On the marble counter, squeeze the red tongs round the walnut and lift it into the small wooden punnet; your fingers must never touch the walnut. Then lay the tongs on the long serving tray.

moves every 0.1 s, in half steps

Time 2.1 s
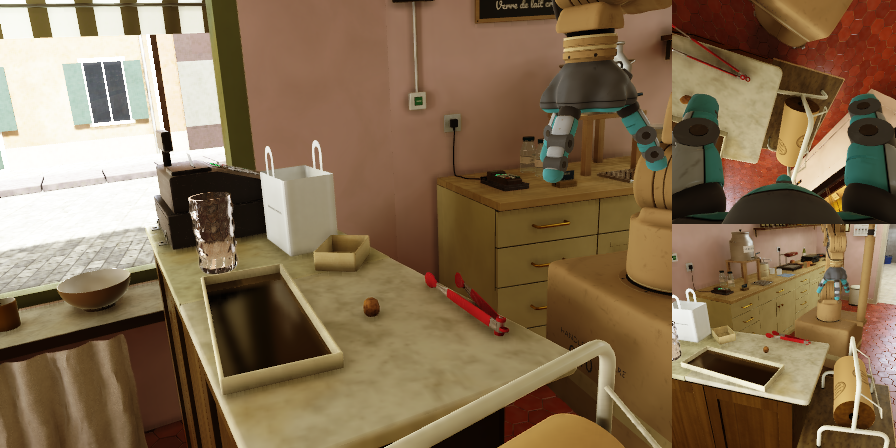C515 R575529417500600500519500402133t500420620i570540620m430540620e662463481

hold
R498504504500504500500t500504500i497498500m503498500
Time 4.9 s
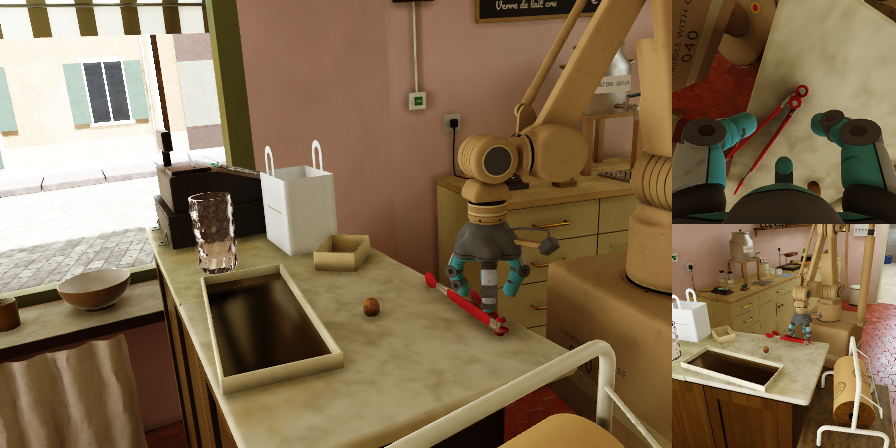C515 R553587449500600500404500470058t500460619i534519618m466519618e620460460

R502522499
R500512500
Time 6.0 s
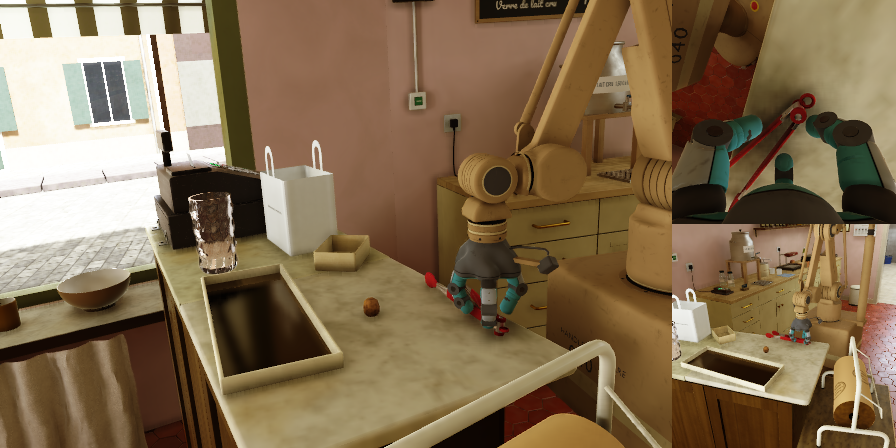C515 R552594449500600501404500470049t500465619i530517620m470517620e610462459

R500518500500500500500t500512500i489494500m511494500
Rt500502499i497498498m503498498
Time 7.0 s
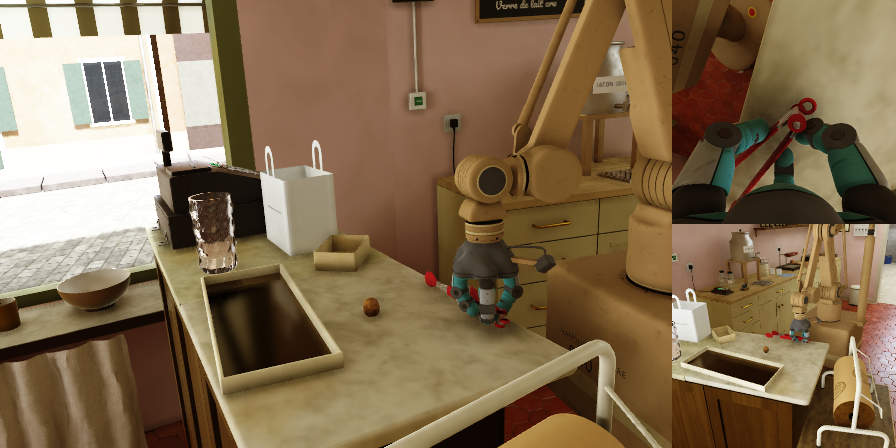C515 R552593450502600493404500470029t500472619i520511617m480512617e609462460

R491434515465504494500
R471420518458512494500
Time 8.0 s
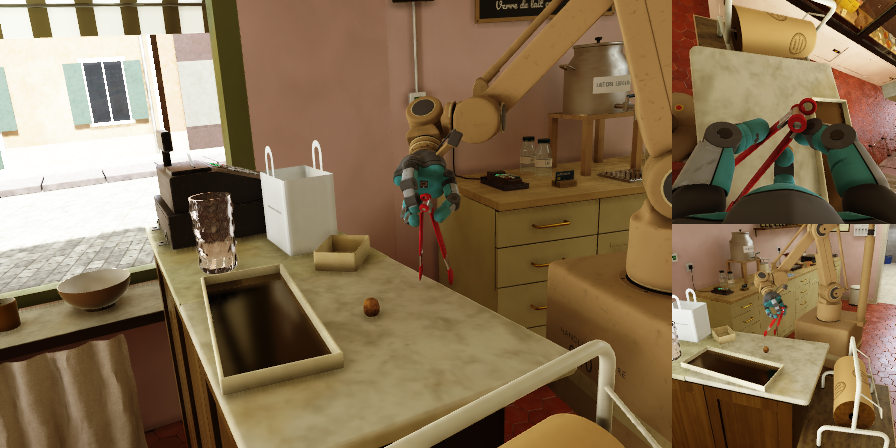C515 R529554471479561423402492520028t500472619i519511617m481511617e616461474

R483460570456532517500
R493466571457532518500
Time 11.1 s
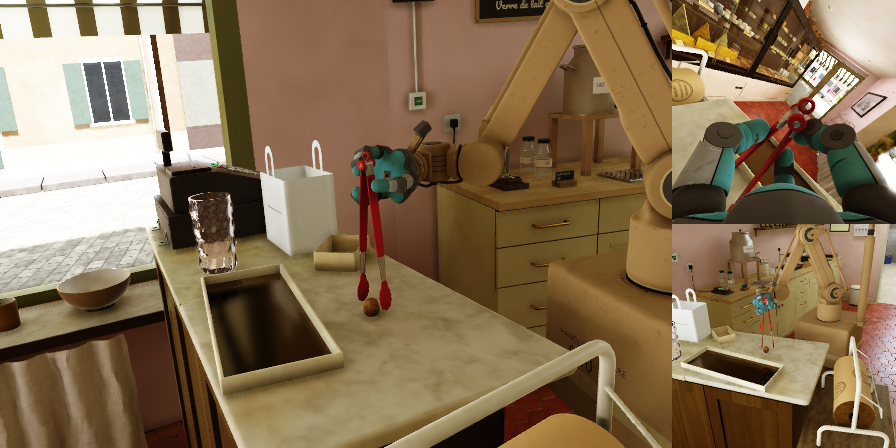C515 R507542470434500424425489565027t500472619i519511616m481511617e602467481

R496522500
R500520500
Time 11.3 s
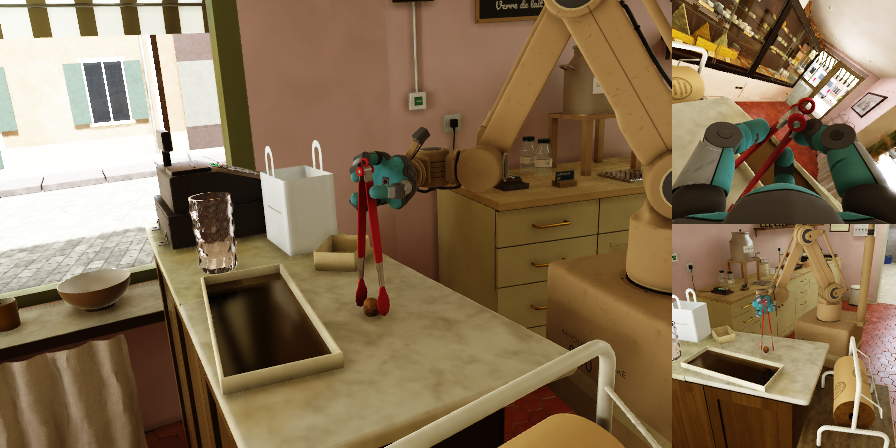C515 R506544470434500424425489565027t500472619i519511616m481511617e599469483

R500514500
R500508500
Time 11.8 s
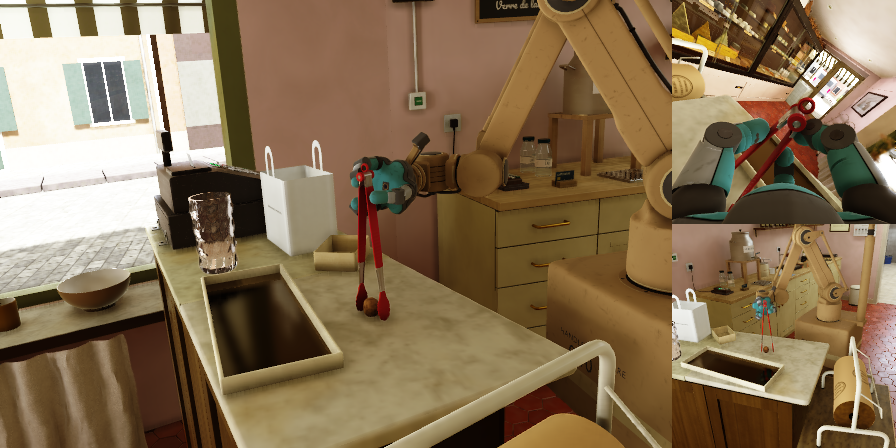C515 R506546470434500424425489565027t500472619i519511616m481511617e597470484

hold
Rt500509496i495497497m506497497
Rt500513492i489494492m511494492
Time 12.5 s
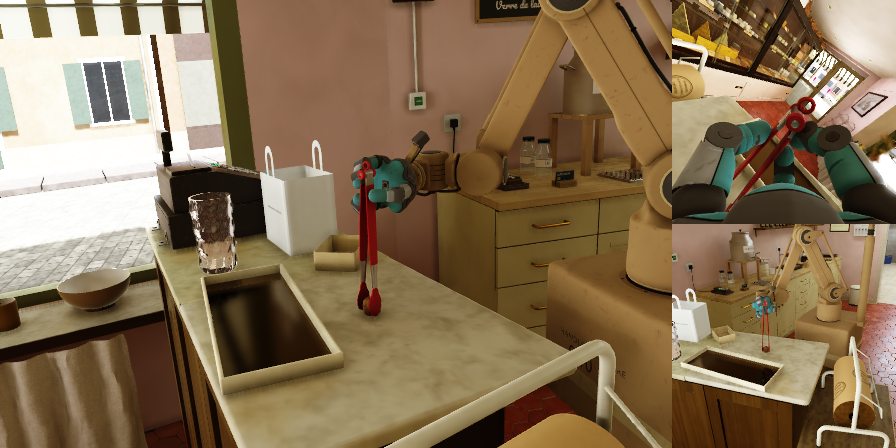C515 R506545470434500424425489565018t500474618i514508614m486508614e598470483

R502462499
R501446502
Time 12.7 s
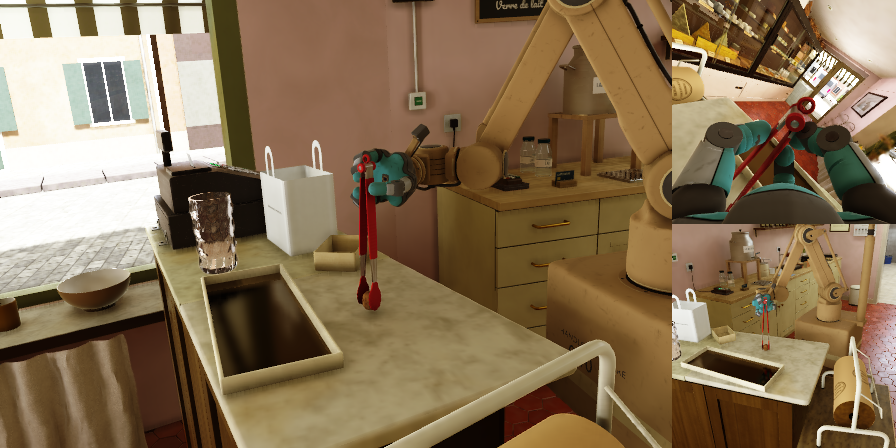C515 R506541470435500424425489565018t500474618i514508614m486508614e601468482

R500440512500502500500
R497442528500506500500
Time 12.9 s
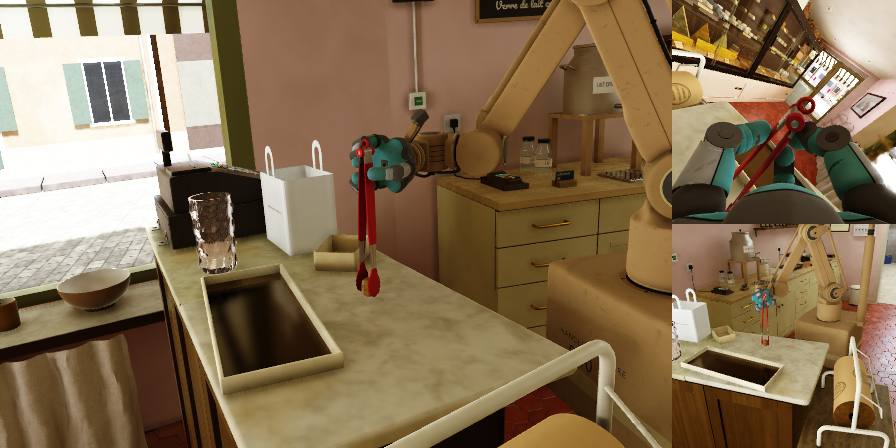C515 R506534471434501425425489565018t500474618i514508614m486508614e607465479

R493456555500510500500
R490474576498514501500
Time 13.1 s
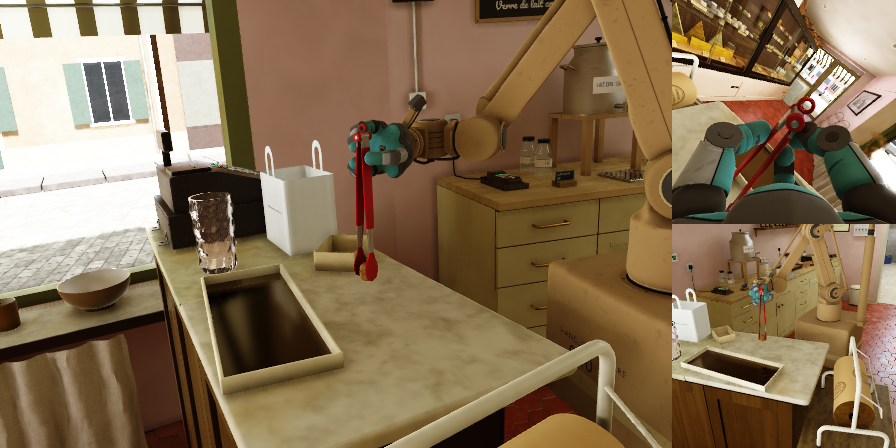C515 R505529476432501427427489568018t500474618i514508614m486508614e610463478

R485488598498518501500
R483496611500518500500
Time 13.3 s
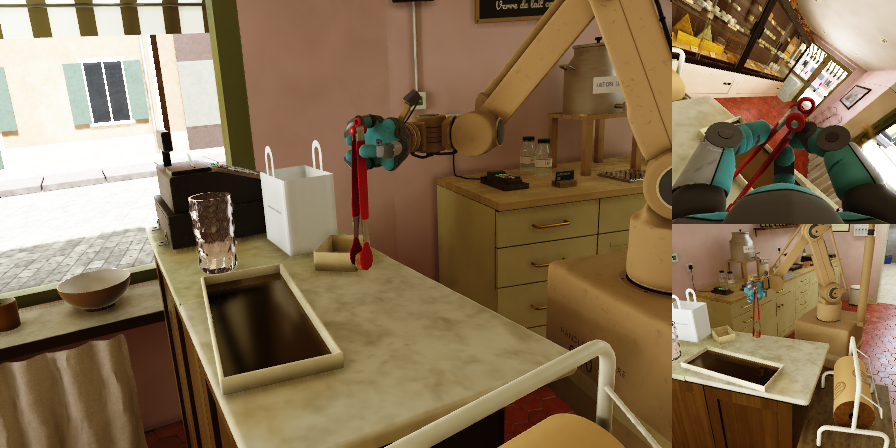C515 R504528486427500432432489572018t500474618i514508614m486508614e610464481

R484498615500518500500
R484500615500518500500
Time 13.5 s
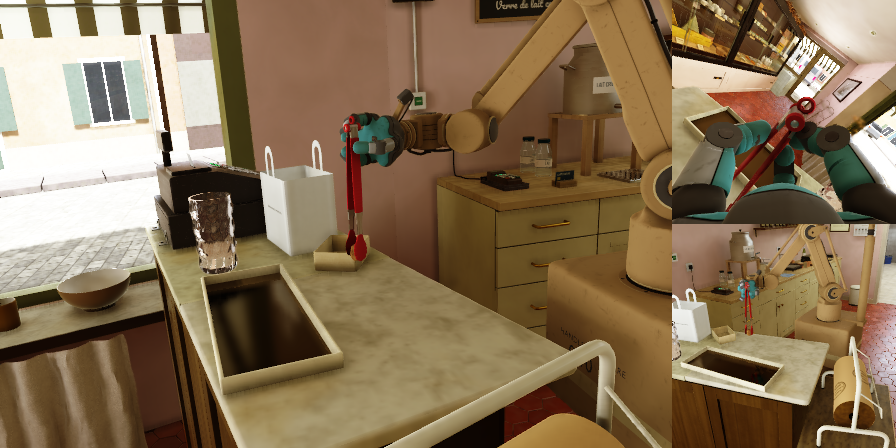C515 R502528499423500436437489577018t500474618i514508614m486508614e609465485

R483500613500518500500
R481500615500518500500
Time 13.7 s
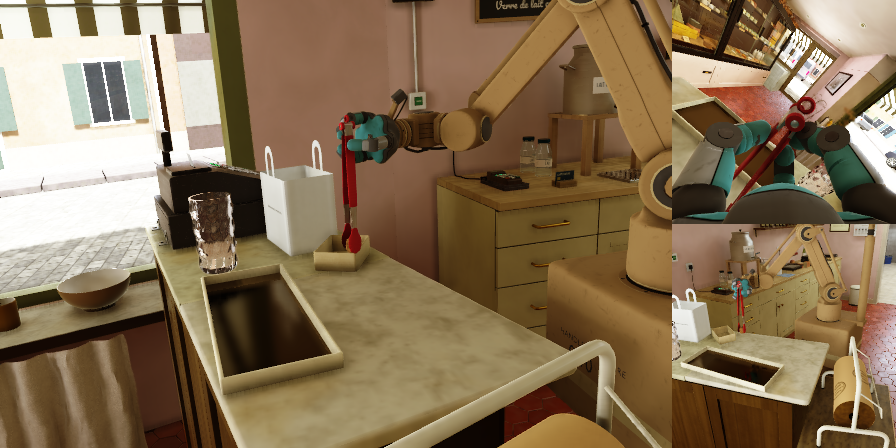C515 R500528512419501441442489581018t500474618i514508614m486508614e607467489

R481498615501516502500
R482498612501516502500
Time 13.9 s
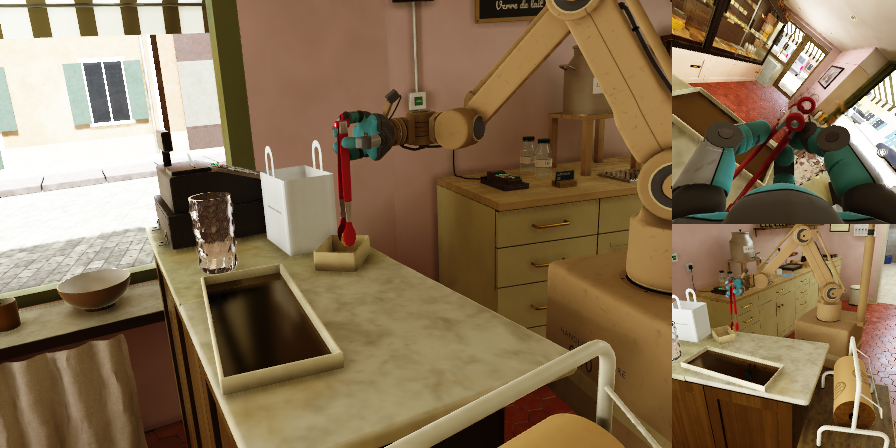C515 R498528524416500446447489584018t500474618i514508614m486508614e606470494

R484500601500514500500
R487500587500512500500
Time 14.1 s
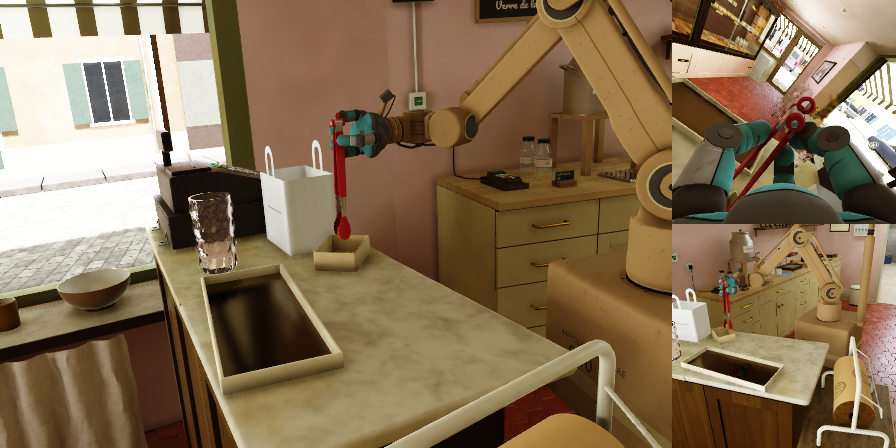C515 R496528536413500451451489586018t500474618i514508614m486508614e604472499

R490498561500508500500
R495498537
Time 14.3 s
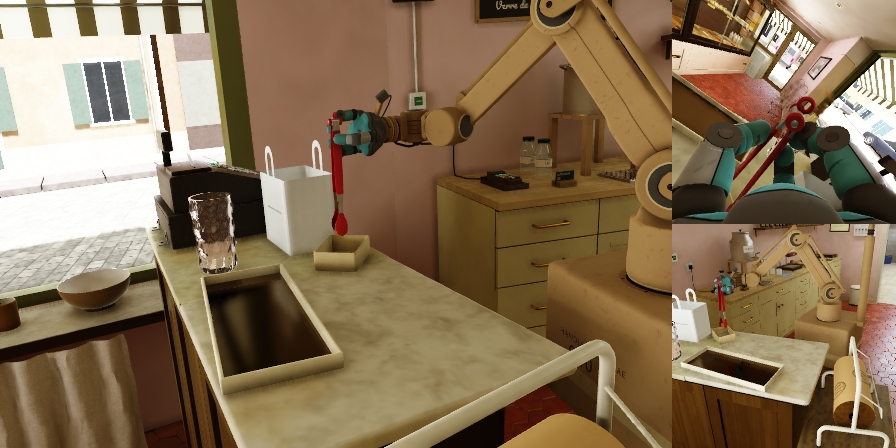C515 R494528543412500453453489588018t500474618i514508614m486508614e603474502

R498500516500502500500
hold
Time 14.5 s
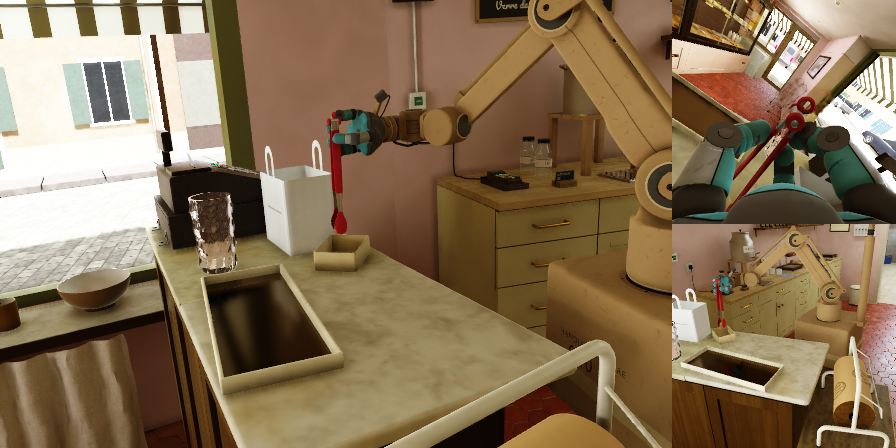C515 R494528546411500454454489588018t500474618i514508614m486508614e603475503

hold
hold
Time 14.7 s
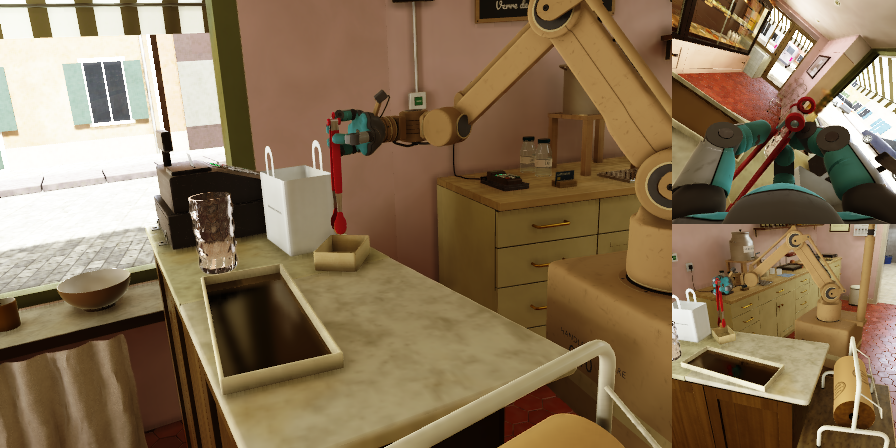C515 R494528545411500454454489588018t500474618i514508614m486508614e603475503

hold
hold
R500504500
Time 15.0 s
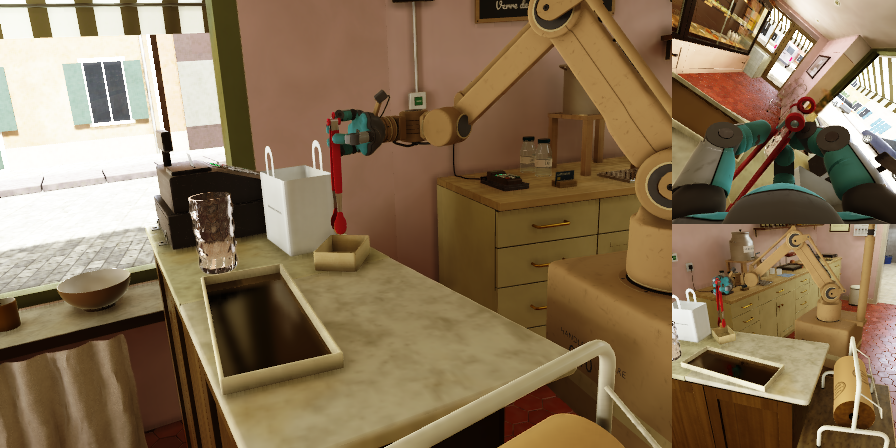C515 R494528545411500454454489588018t500474618i514508614m486508614e603475503

R500514500
R500528500
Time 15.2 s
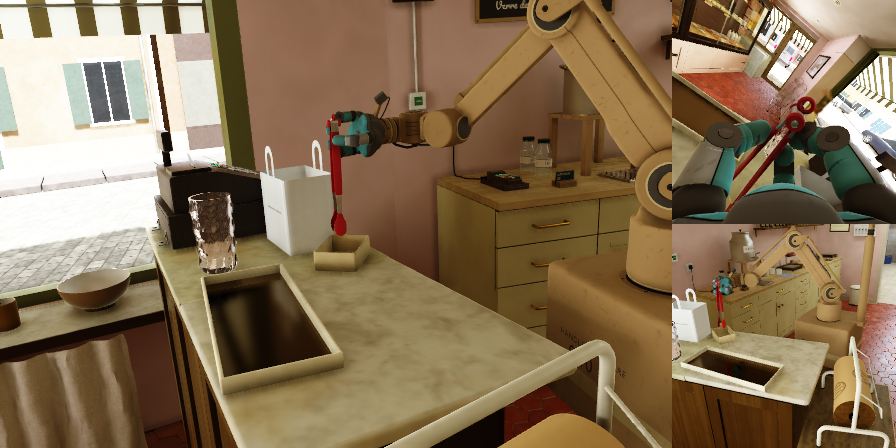C515 R494529545411500454454489588018t500474618i514508614m486508614e602476504

R502538499
R499540498
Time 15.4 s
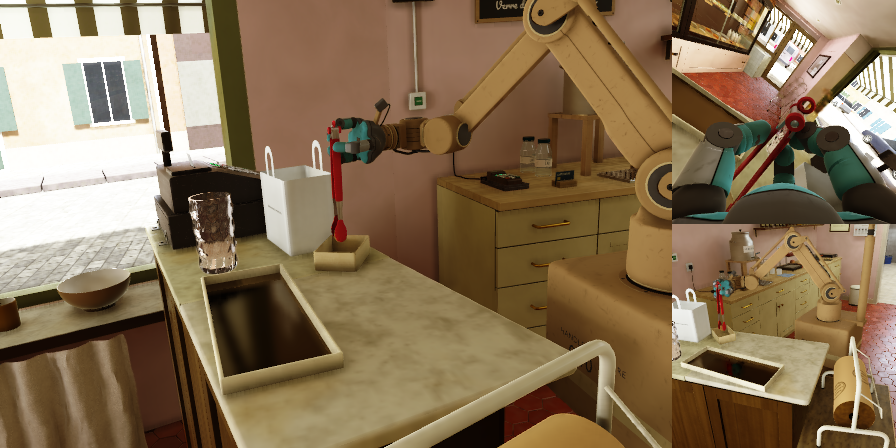C515 R494534545411500454454489588018t500474618i514508614m486508614e601477505

R499538498
R500534500
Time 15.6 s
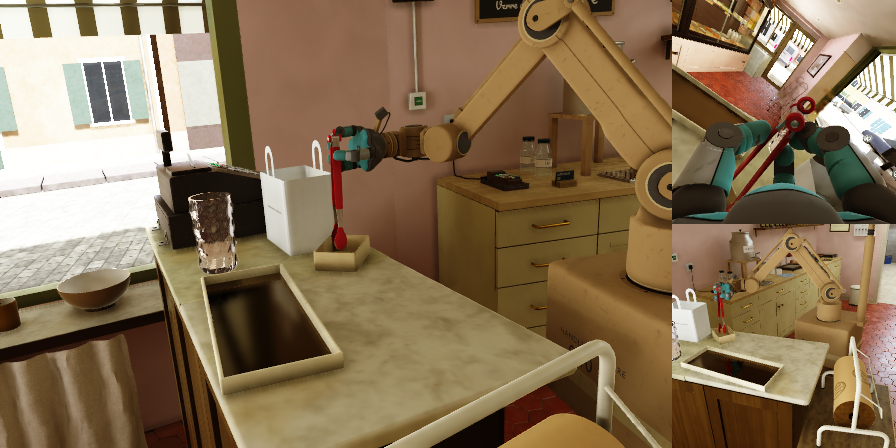C515 R494538545411500454454489588018t500474618i514508614m486508614e599479507

R502528499
R502520499
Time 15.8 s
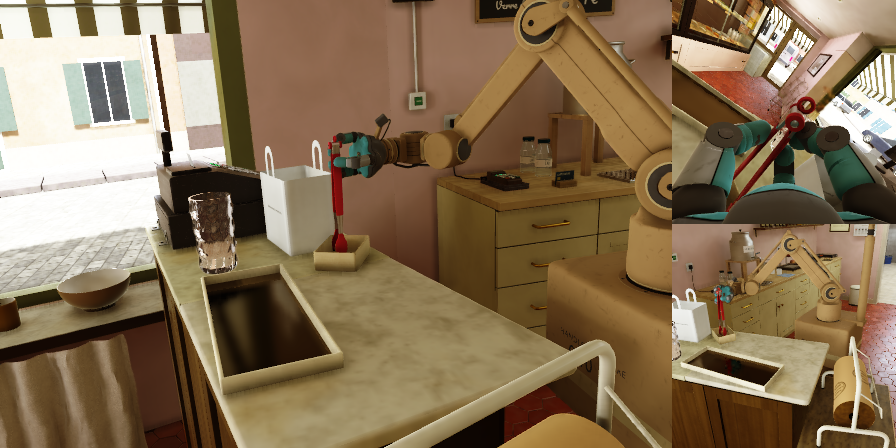C515 R494541545411500454454489588018t500474618i514508614m486508614e598481508

R499516498
R500510500
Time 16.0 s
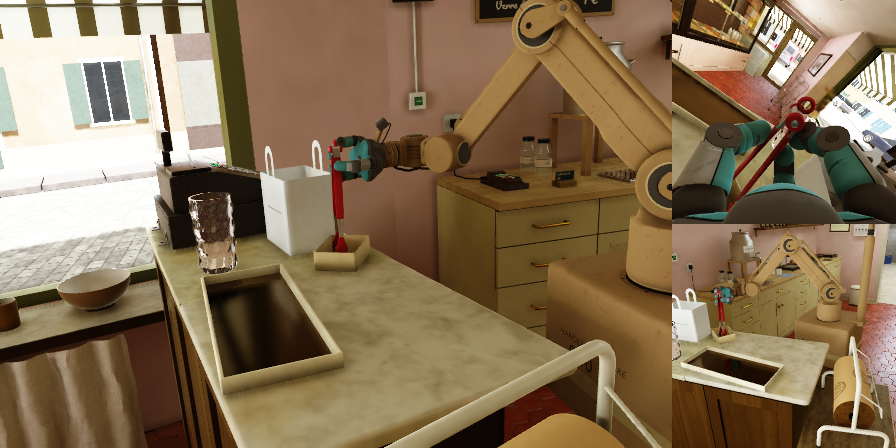C515 R494543545411500454454489588018t500474618i514508614m486508614e597482509

R500506500
hold
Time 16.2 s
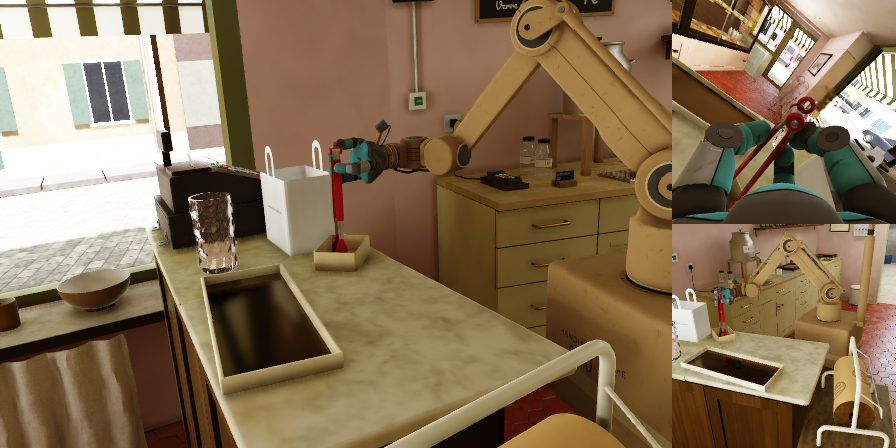C515 R494544545411500454454489588018t500474618i514508614m486508614e597482509

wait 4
R502498499
hold
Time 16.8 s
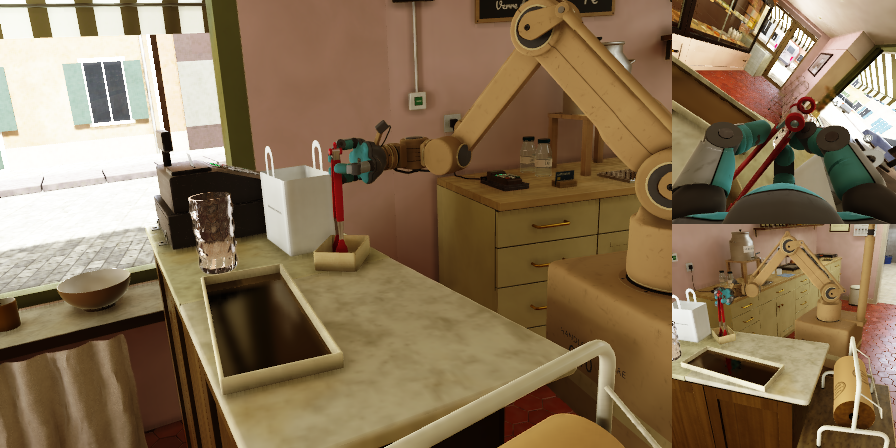C515 R494544545411500454454489588018t500474618i514508614m486508614e597482509

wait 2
Rt500511494i495497496m505497496
Rt500509496i497498498m503498498
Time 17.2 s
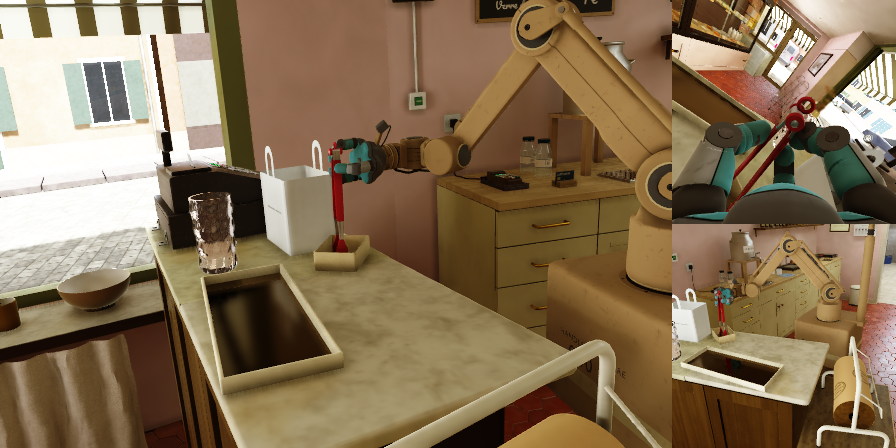C515 R494544545411500454454489588018t500474618i514508614m486508614e597482509

Rt500508496i499499499m501499499
Rt500507497i499500500m500500501
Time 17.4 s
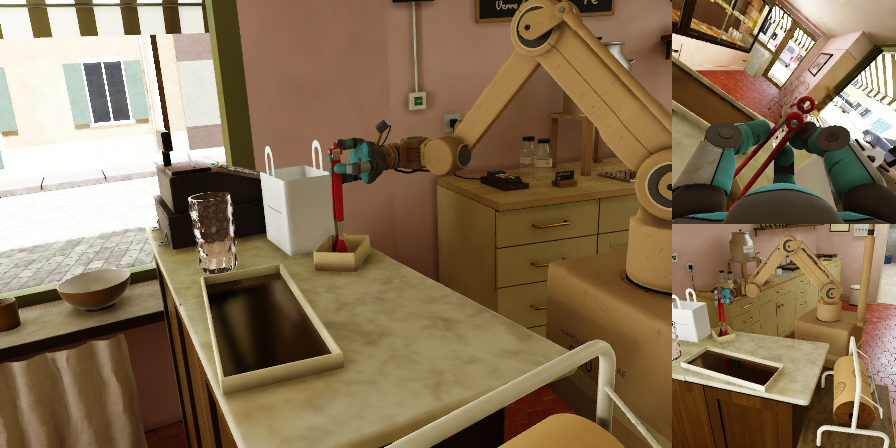C515 R494544545411500454454489588019t500473619i514508614m486508614e597482509

Rt500507497i500500501m499500500
Rt500506498i501500501m499501501
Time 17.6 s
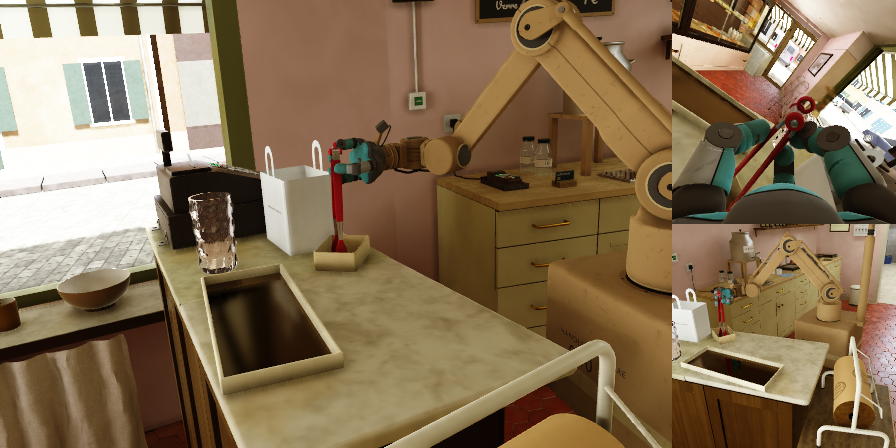C515 R494544545411500454454489588020t500473619i515508615m485508615e597482509

Rt500506497
Ri501501500
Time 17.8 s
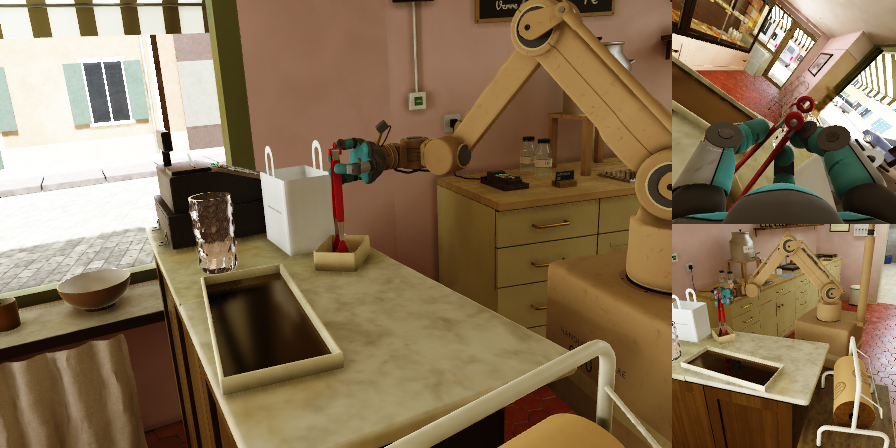C515 R494544545411500454454489588021t500472620i515509615m485509615e597482509

Rm499501501
hold
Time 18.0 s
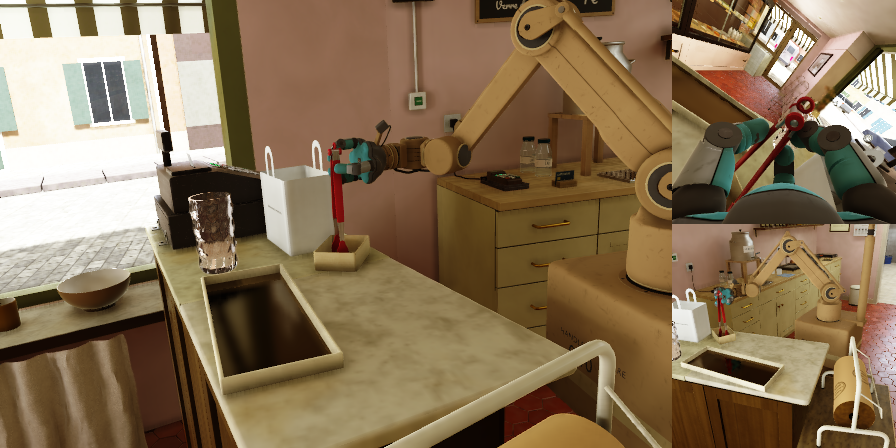C515 R494544545411500454454489588022t500472619i516509615m484509615e597482509

hold
R500490500t500506497
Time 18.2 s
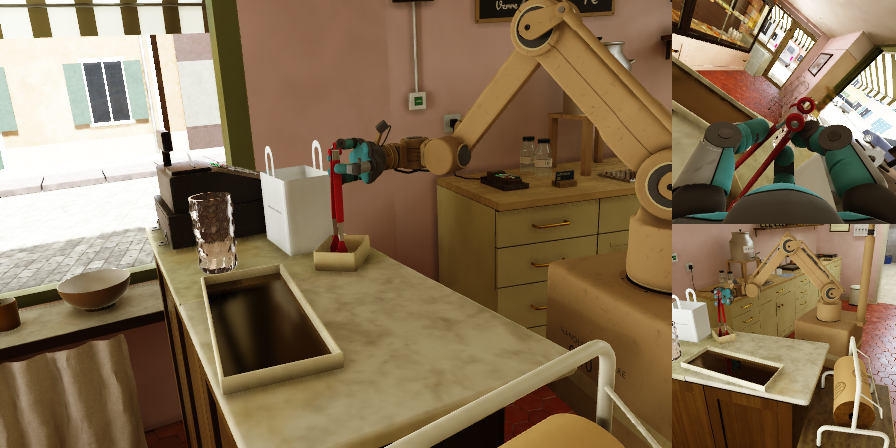C515 R494544545411500454454489588023t500472619i516509615m484509616e597482509

R500482500
R502468499
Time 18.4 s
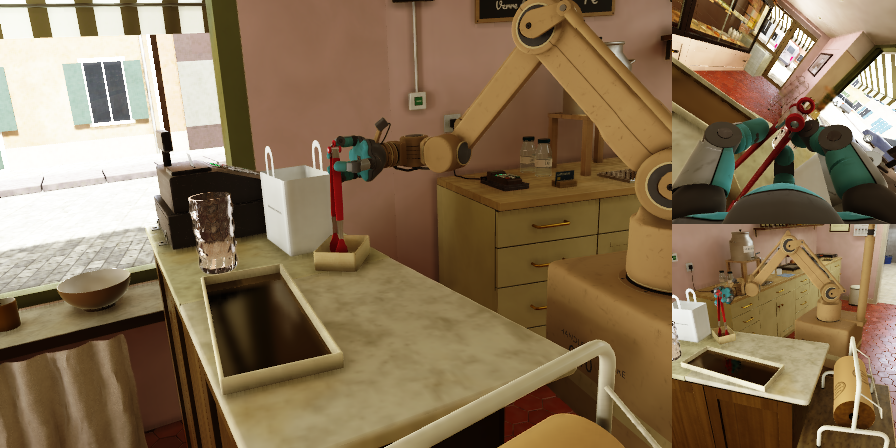C515 R494542545411501454454489588024t500471620i516509615m484510616e597481509

R502454499
R494444494
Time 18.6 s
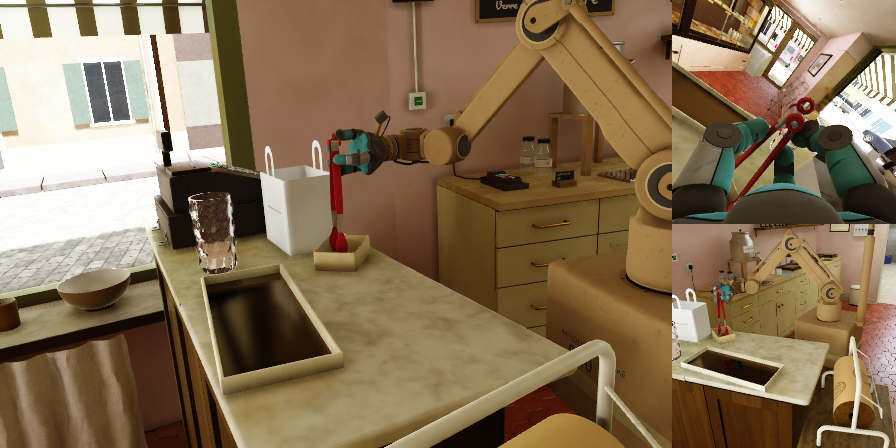C515 R494538545411501454454489588024t500471620i516510615m483510616e599479507

R484444489498500501500
R463456476
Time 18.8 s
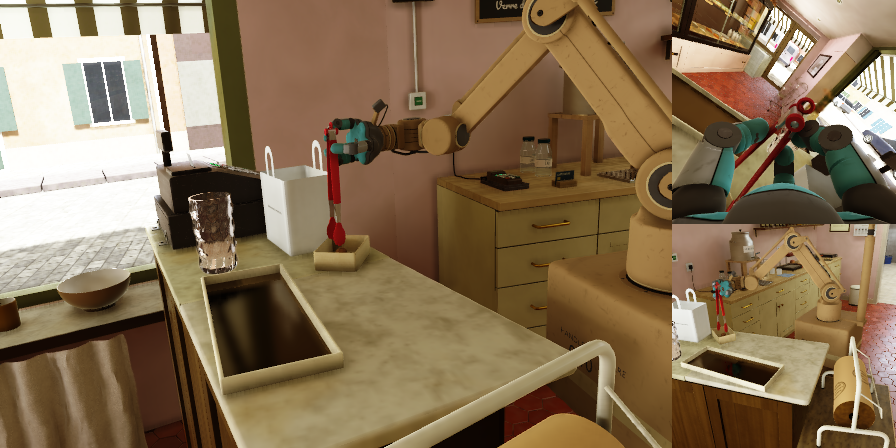C515 R492531544411500454454489588024t500471620i516510615m483510616e600476504

R446470464
R426484452498498501500
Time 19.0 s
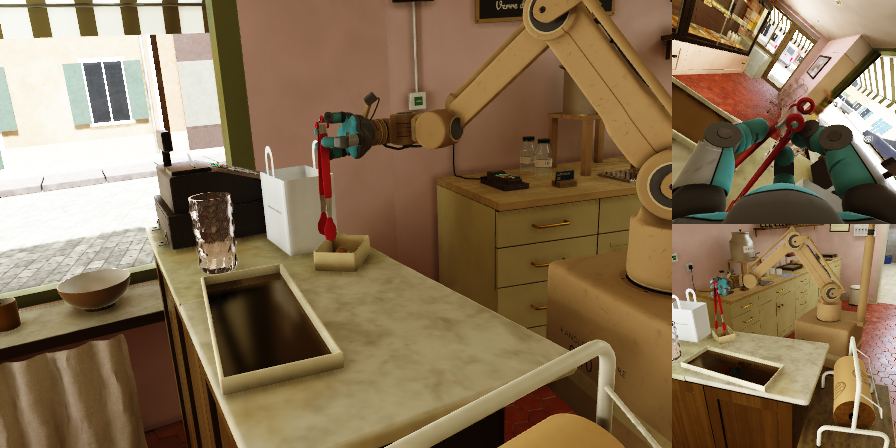C515 R486528540411500454454489588024t500471620i517510615m483510616e599476502

R414494444
R407498441
